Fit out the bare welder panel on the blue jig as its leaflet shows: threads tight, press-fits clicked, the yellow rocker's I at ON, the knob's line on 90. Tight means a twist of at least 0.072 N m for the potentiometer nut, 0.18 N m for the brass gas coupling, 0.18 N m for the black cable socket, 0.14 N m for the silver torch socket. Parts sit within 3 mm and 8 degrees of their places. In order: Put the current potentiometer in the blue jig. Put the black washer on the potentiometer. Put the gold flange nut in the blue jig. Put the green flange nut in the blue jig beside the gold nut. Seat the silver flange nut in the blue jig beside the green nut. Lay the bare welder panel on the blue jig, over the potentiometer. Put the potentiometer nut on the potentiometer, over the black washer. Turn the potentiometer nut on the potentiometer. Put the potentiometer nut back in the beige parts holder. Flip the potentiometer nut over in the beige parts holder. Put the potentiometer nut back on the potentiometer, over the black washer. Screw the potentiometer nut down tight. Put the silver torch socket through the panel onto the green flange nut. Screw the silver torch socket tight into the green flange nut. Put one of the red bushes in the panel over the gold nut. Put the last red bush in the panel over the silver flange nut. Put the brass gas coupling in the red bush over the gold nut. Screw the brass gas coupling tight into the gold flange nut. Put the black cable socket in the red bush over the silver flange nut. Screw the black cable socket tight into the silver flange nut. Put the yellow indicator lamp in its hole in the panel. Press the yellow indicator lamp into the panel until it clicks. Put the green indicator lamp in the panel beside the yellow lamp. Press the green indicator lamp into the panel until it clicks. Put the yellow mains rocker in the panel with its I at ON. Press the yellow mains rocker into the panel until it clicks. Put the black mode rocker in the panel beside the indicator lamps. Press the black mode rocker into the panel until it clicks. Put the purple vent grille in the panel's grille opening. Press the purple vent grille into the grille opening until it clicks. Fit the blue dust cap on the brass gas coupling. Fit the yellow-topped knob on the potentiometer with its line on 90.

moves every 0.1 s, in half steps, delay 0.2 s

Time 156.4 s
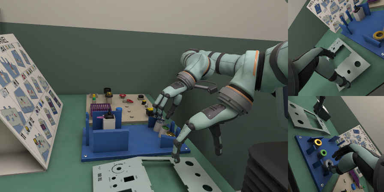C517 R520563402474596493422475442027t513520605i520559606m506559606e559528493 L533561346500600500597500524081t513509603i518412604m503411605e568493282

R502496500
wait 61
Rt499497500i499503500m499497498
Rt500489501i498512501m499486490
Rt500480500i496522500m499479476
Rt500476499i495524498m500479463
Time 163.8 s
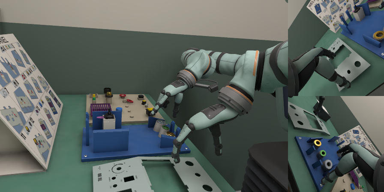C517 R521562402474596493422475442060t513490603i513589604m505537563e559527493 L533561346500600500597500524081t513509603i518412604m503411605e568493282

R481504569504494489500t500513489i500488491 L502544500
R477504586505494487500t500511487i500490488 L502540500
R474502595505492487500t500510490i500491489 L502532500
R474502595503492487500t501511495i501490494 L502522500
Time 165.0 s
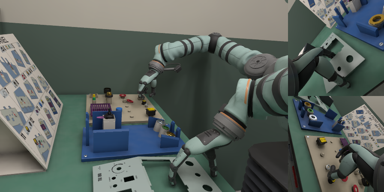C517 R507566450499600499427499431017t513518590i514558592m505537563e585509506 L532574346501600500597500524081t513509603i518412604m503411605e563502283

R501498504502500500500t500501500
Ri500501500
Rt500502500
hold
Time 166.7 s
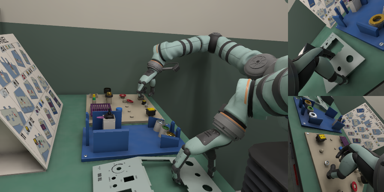C517 R507566452500600500428500431014t514520590i514558592m505537563e585509506 L532574346501600500597499524065t513502604i518421605m503428605e563502283

L504496499500500502500t502456493i499525498m500505498
Lt502461493i499522498m500509498
L502482498t503462493i500524498m500510499
L500462500499500504500t504463493
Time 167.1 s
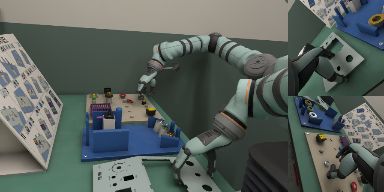C517 R507566452500600500428500431014t514520590i514558592m505537563e585509506 L533574346501600500597499524058t512497604i518424605m503429605e563502283

L500444508498500511500
L496430521495500517500
L488442549496500519500
L477462578495500517500
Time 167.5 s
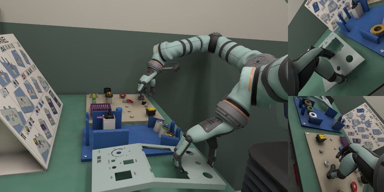C517 R507566452500600500428500431014t514520590i514558592m505537563e586509506 L532566348496600499597504524057t512497604i519425605m503430605e564497283

L474480591496500511500
L474490595499500506500
L477494597
L478498594
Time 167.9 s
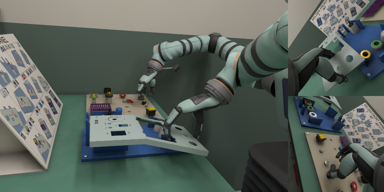C517 R507566453500600500428500431014t514520590i514558592m505537563e585509506 L526559365487599496596513524057t512497604i519425605m503430605e560491300

L482504583
L486508570
L492506549t505463493i498523498
L496504529
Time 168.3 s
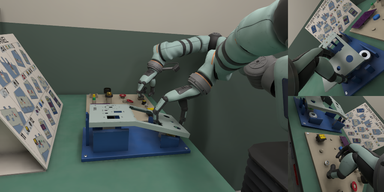C517 R507566453500600500428500431014t514520590i514558592m505537563e585509506 L521560385487599496596514524057t512497604i519425605m503430605e555493320

L499500515
L499498506
hold
L502496500501500504500
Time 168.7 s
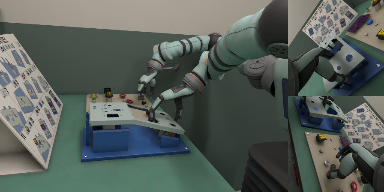C517 R507566452500600500428500431014t514520590i514558592m505537563e585509506 L520562391487599496596514524057t514497605i517425605m503431605e555496328

hold
hold
hold
Lt501463493m500506499
hold
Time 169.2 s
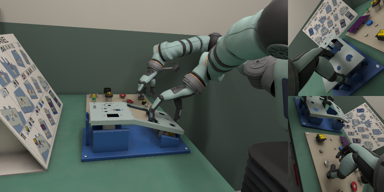C517 R507566453500600500428500431014t514520590i514558592m505537563e585509506 L519562391486599497596515524057t515497605i517425605m503431605e555496328

hold
L504496497
L504502497500502502500
L504506497500504500500
L504506497
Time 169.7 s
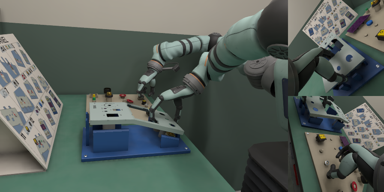C517 R507566453500600500428500431014t514520590i514558592m505537563e585509506 L519562391486599497596514524057t513497604i517425605m503431605e555496328

L504504497502502500500
L504506497
L504506497500502502500
L502506498
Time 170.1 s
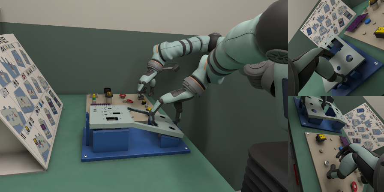C517 R507566452500600500428500431014t514520590i514558592m505537563e585509506 L520565391487599498597513522057t513497604i517425605m503431605e554498327

L502506498
L502506500
L502504500t500463493m501507499
hold
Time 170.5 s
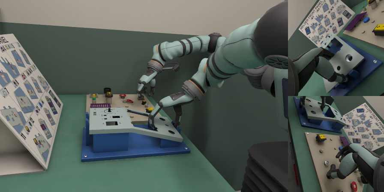C517 R507566452500600500428500431014t514520590i514558592m505537563e585509506 L520567391487599498597513521057t514497604i517425605m503431605e553499327

hold
R505510495 L502498498500500500500t500473497i500516500m500505500
R509524492 Lt500492500i500505500m500501500
R507526494 Lt500501500i500499500m500499500
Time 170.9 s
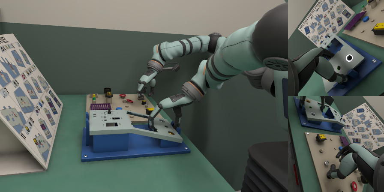C517 R507566453500600500428500431014t514520590i514558592m505537563e585509506 L520568391487599498597513522057t513497604i517425605m503431605e553500327

R504522497 Lt500501500i500499500m500499500
R504514497 Lt500501500i500499500m500498500
R504508499 Lt500501500i500499500m500498500
R502502500 Lt500504500i500495500m500491500
